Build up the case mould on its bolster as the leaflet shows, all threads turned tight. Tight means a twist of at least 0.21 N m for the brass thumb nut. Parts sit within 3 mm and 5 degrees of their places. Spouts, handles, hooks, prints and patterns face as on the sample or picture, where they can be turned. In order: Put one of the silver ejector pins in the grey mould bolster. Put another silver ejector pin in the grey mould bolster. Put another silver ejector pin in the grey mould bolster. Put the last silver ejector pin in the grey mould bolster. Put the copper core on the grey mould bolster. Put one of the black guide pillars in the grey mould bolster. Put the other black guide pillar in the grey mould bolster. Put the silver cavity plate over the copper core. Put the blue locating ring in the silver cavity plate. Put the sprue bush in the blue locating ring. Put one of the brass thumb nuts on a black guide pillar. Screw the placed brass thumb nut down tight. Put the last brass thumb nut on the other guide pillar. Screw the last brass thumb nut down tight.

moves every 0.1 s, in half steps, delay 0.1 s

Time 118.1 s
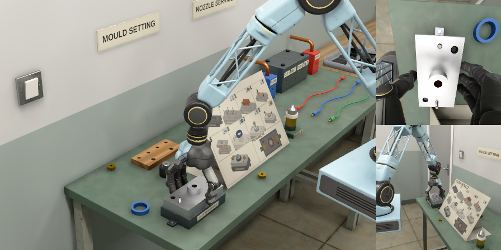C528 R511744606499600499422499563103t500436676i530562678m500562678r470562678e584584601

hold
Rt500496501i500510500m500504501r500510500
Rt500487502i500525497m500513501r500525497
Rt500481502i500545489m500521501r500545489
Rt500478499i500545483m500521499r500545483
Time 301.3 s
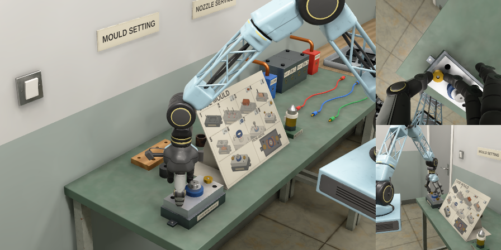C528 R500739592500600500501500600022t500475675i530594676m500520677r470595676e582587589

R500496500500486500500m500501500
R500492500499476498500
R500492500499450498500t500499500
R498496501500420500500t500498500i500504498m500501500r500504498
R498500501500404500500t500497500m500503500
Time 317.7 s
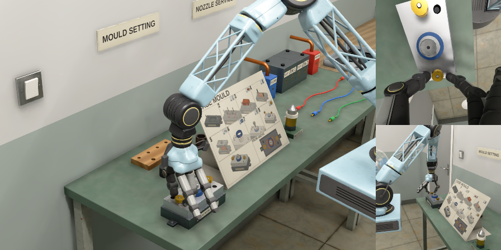C528 R500738591499600500572501431035t500470676i530625657m500528678r470625657e578598641

R501502502500426500500
R500500500500464500500
R499500498500490500500
R502500499
R503500500500502500500
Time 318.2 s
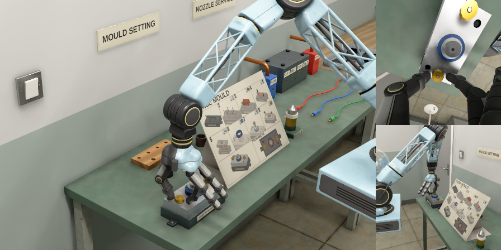C528 R500739591499600500595501468035t500470676i530625657m500528678r470625657e577601646

Rt500503500m500497500
R500500500t500505500m500495500
R500500503500502500500t500505500m500495500
R501500502t500503499i500499501m500496499
R503500500500504500500t500514495i500495504m500480492r500497502
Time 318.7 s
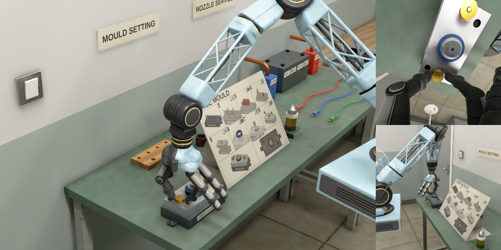C528 R500739592499600500594501467027t500473676i530625657m500524678r470625657e577601646

R502500499500508500500t500525489i500493506m500464482r500494505
R502500499500518500500t500526488i500493506m500465481r500493506
R500498500500534500500t500528488i500492506m500464481r500492506
R500498500500556500500i500492506r500492506
R502498499500578500500t500529488i500492506m500462480r500492506
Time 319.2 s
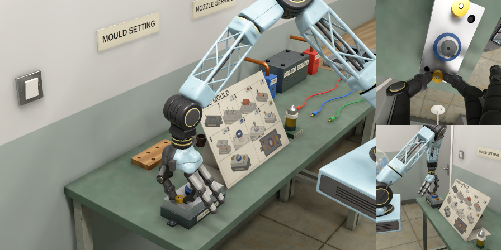C528 R500739592500600500586500449021t500475675i530615665m500519676r470615665e577599642

R500498500500590500500i500492505r500492505
R499496498500594500500t500528488i500492505r500492505
R499498498500596500500t500527489i500493504m500463481r500493504
R499498498500596500500t500525489i500493504m500465482r500493504
R500496500501598502500t500525490i500494503m500466483r500494503
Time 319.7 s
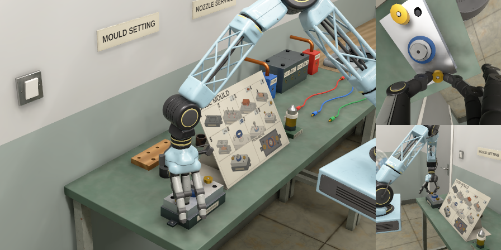C528 R500739591500600500517500401021t500475675i530604672m500520676r470604672e578593630

R498498501501598502500t500524490i500495502m500467484r500495503
R498498501500598500500i500496502r500496502
R498498501500600500500t500523491i500496502m500468485r500497501
R498498501500600500500
R498498501500598500500t500522492i500497501m500469486r500498501
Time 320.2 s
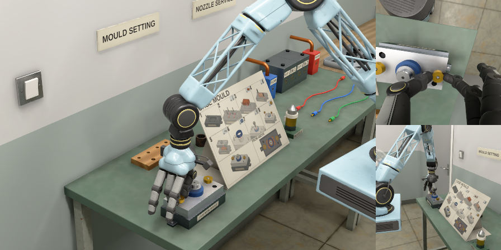C528 R500739591501600500430501428021t500475675i530597676m500520676r470597676e579590617

R498498501500598500500
R498498501501600502500t500521492m500471487r500498501
R500498503501600502500m500472487
R500498503500598500500t500519493m500474489
R500498503500598500500m500475489
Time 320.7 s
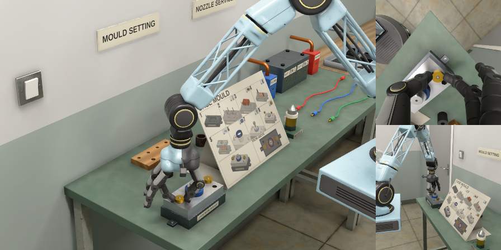C528 R500739592500600500401500514021t500475675i530594677m500520677r470595677e580588605

R500498503500598500500t500518493
R500498503500598500500m500476490
R500498503500600500500
R501498502500600500500
R501498502500598500500
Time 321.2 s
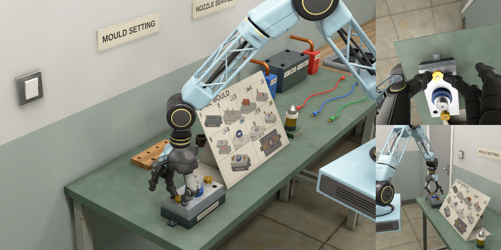C528 R500739592501600499453501588022t500475675i530594677m500520677r470594677e581587593

R501498502500586500500
R501498502500550500500
Rm500477490
Rt500517494
Rm500477491
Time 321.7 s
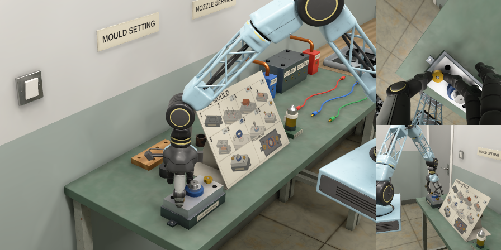C528 R500739592500600499501501600022t500475675i530594677m500520677r470594677e581588588

Rt500511496m500485494
R500498500500496500500t500503499m500496499
R500496500500492500500t500499500m500501500
R500494500500482500500
R498492501500464500500t500499500
R501494502500434500500m500500499
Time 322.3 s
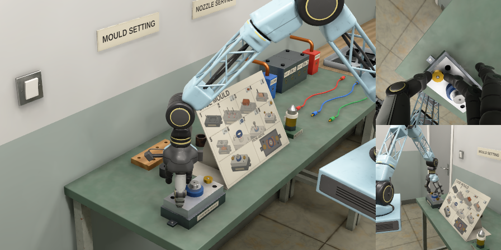C528 R500739592500600500491500600026t500473676i530594677m500523677r470594677e582587590

R501498502500410500500t500497500m500502500
R500500500500402500500m500503500
R499500498500400500500m500502500
R499500498500400500500i500511494m500503501r500511494
R500500500500400500500i500517491r500517491
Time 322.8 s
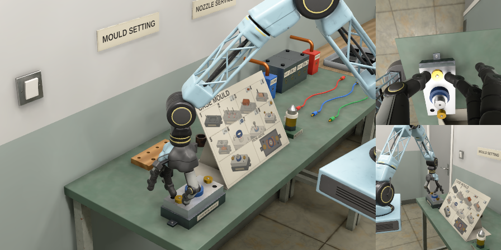C528 R500738592500600500419500558031t500470676i530594676m500525677r470595677e581587601

R502500499500402500500i500517491m500503501r500517490
R502500499500402500500i500516490r500516489
R502500499500400500500i500514489r500514489
R502500499500400500500i500510491r500511492
R502500499500402500500i500507494
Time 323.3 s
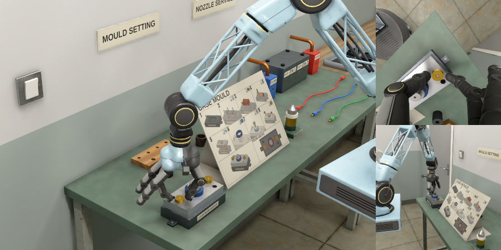C528 R500738592500600500405500468034t500470676i530619661m500527678r470620661e580588613

R503500500502402499500r500503498
R501500502502402499500r500501499
R500500500500402500500
R502500499500402500500r500501499
R503500500500402500500r500503497
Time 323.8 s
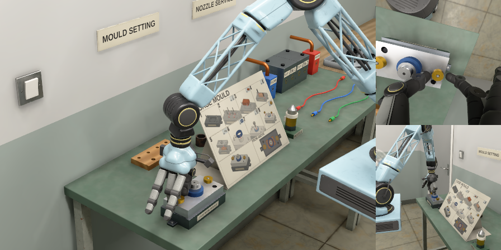C528 R500738591500600501470501405034t500470676i530625657m500528678r470622659e579591625

R503502500499400498500
R501504502499402498500
R501502502500404500500
R503502500500406500500
R503502500500406500500
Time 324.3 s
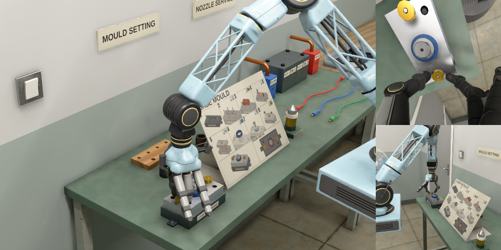C528 R500738591500600500558500419034t500470676i530625657m500528678r470622659e578597638

R501504502500412500500
R501502502500446500500
R503500500500482500500
hold
R500500500
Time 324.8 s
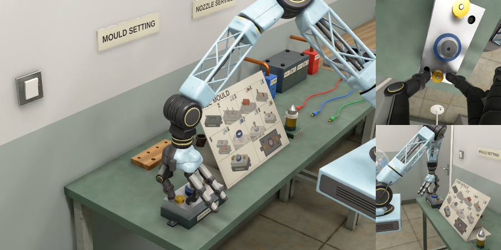C528 R501739591500600500591500458034t500470676i530625657m500528678r470622659e577600644

Rt500502500m500498500r500502498
Rt500505500m500495500
R499500498
R499500498500502500500t500499500m500495500
Rt500499500m500495500
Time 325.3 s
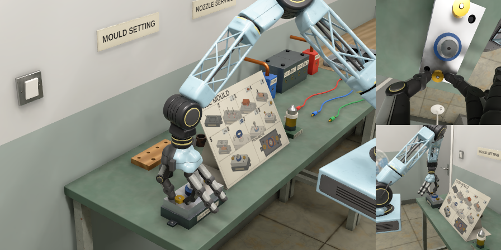C528 R500739591500600500590500457028t500472676i530625657m500523678r470621660e577600644

R500500500500506500500t500507498i500499501m500490497
R500500500500512500500t500524491i500495504m500469485r500499500
R500500500500528500500t500538482i500493506m500451469r500496503
R500500500500548500500t500540478i500493506m500446462r500494505
R500500500500570500500t500540479i500492506m500446463r500495504
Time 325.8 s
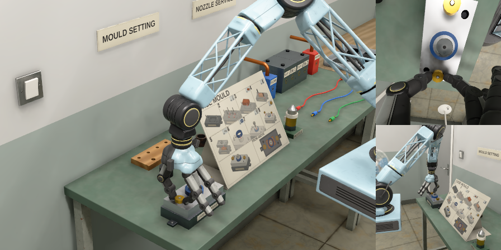C528 R500739591500600500579500439021t500476675i530619662m500520677r470614666e577598641

R499498498500588500500i500492506r500496503
R499498498500596500500t500538480i500492506r500496503
R499498498500596500500i500492505
R499498498501596502500i500492505r500497502
R499498498501596502500
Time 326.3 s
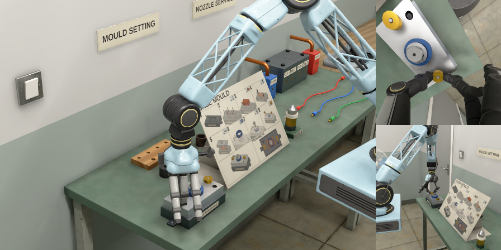C528 R500739591500600500504500400021t500476675i530606671m500520677r470609670e578593629

R497498500500596500500i500494503
R497498500500598500500
R497498500500600500500i500495502
R497498500500602500500i500495502
R497498500500602500500i500495502
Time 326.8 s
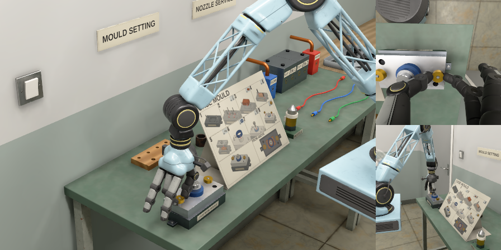C528 R500740591501600500422501438021t500476675i530598675m500520677r470608670e579590616

R496498501500600500500
R497498503500600500500
R497496503501602502500
R497496503501598502500
R498496501498574501500
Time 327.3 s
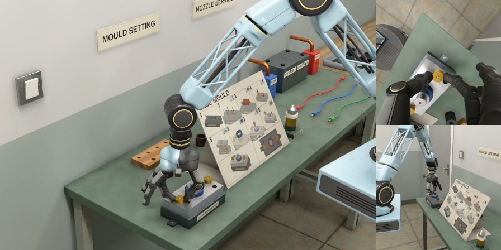C528 R500740592501600500404501527021t500476675i530595676m500520677r470608670e580588604

R498498501498550501500
R497498503500540500500
R496498501500536500500
R496498501500528500500
R497498500501520502500
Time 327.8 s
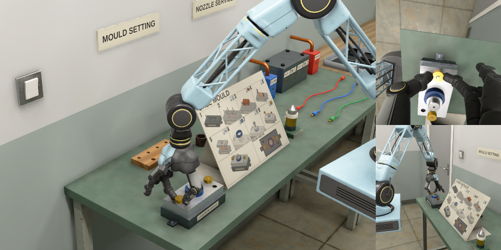C528 R500740592501600499419501559021t500476675i530595676m500520677r470608670e580588600

R500500500500492500500
hold
hold
hold
hold
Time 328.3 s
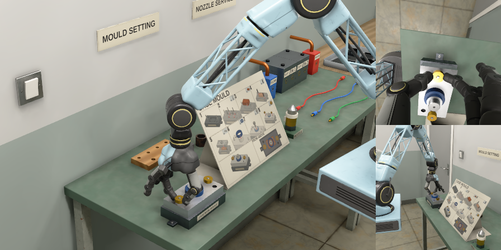C528 R500740592501600499417501556021t500476675i530595676m500520677r470608670e580588601

R500500500500506500500
R500500500500512500500
R500500500500510500500
hold
hold
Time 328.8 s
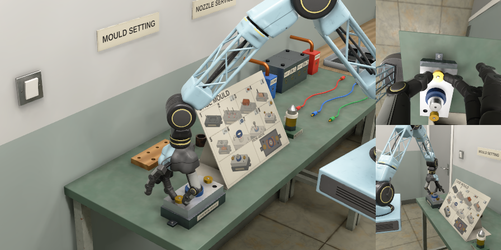C528 R500740592501600499420501560021t500476675i530595676m500520677r470608670e580588600

R500500500500492500500
R500498500500480500500
R500498500500472500500
R500498500500466500500
R501498502500468500500
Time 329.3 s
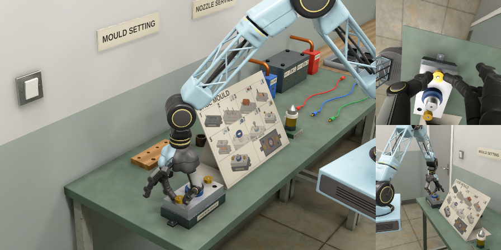C528 R500740592501600499409501542020t500476675i530595676m500520677r470608670e580588603

R500498503500472500500
R500498500500484500500
R500498500500494500500
hold
hold
hold
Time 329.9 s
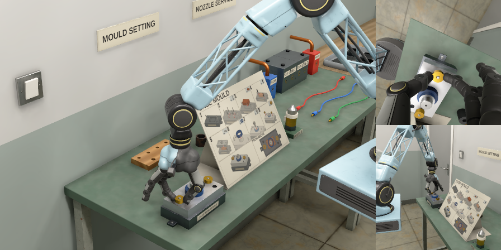C528 R500740592501600500405501531020t500476675i530595676m500520677r470608670e580588604

hold
R500496500
hold
hold
R500496500500518500500
R500496500500538500500
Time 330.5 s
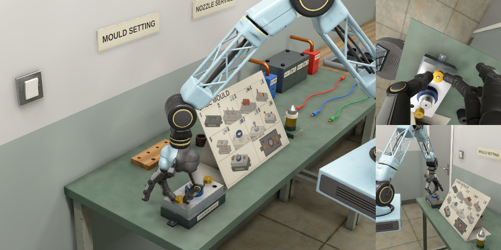C528 R500740592501600500407501536020t500476675i530595676m500520677r470608670e580588603

R500496500500544500500
R500496500500546500500
R500496500500548500500
R500496500498546501500
R501496502498534501500
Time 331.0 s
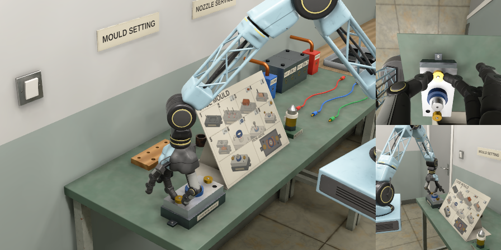C528 R500740592500600499429501570020t500476675i530595676m500520677r470608670e581587598

R501496502500524500500
R501498502500520497500
R500500500500494500500
hold
hold
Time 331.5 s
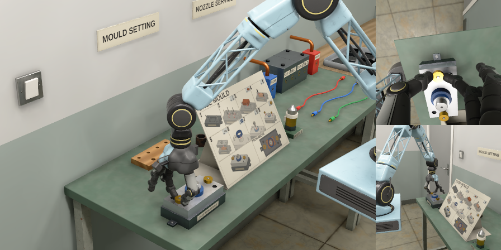C528 R500740592500600499432501573020t500476675i530595676m500520677r470608670e581587598

hold
hold
R500498500500512500500
R500498500500522500500
R500498500500526500500
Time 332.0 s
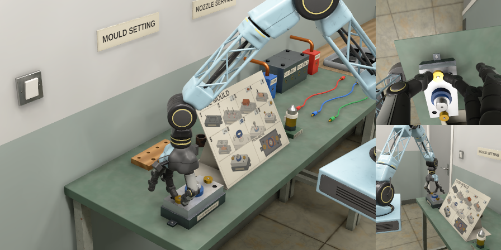C528 R500740592500600499438500578020t500476675i530595676m500520677r470608670e581587597

R500498500500524500500
R500500500500498500500
hold
hold
hold
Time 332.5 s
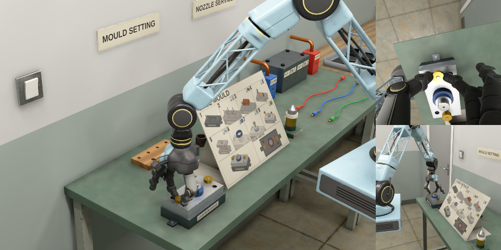C528 R500740592500600499440500580020t500476675i530595676m500520677r470608670e581587596

R501500502500502500500
Rt500531485m500454473
R500498500t500512496m500480493
Rt500499500m500499500
R500496500m500500499
Rm500500499
Rt500500499m500500499
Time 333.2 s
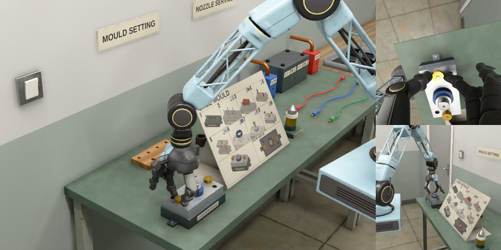C528 R500739592500600499440500580026t500473675i530595676m500523677r470608670e581587596

R501498502t500498500m500501500
Rm500501500
Rt500498500
R500498500t500499500
R500482500t500495500i500510495m500506500r500505496
R503460500t500491501i500519489m500510501r500509493
R517436501499500511500t500488501i500520488m500513501r500510492
R531424502499500523500t500488501i500518488m500512501r500512491
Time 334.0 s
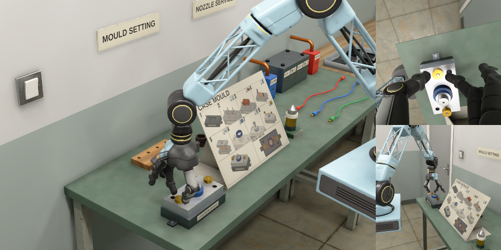C528 R500733592499600499440500580040t500467675i530608669m500530678r470613666e588582597

R545424503498500531500t500493500i500511492m500508500r500509493
R548434503498500537500t500496500i500507494r500506495
R548442503498500537500i500503497
R548444503498500537500i500505496
R546448504499500535500r500502498
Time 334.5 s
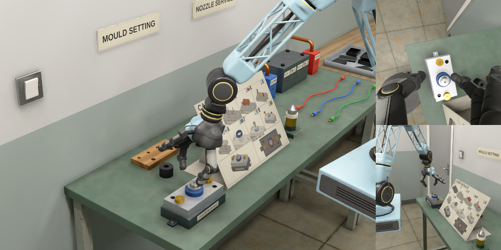C528 R511715593468595497443483580059t500458676i530621661m500540678r470622659e618566600

R538460504500500527500i500503497r500503497
R525474502499500517500
R511486501498500510500
Rr500504496
hold
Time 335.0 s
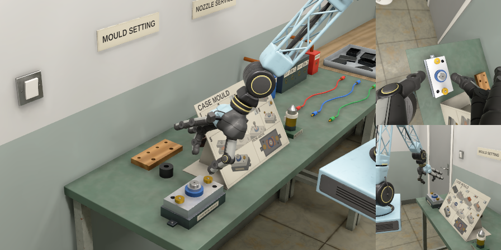C528 R518706593450587496447473580059t500458676i530624657m500540678r470622660e632562601

hold
hold
hold
hold
hold
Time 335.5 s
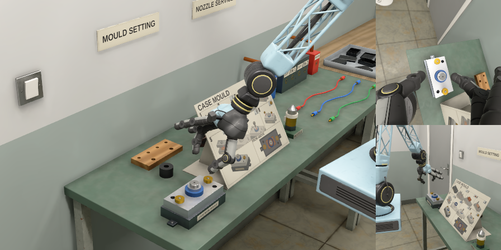C528 R518707593450587496447473580059t500458676i530624657m500540678r470622659e631562601

hold
hold
hold
hold
hold
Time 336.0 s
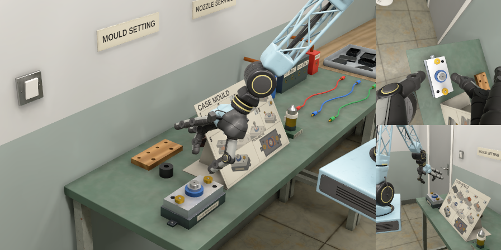C528 R518707593450587496447473580059t500458676i530624657m500540678r470622659e631562601

done
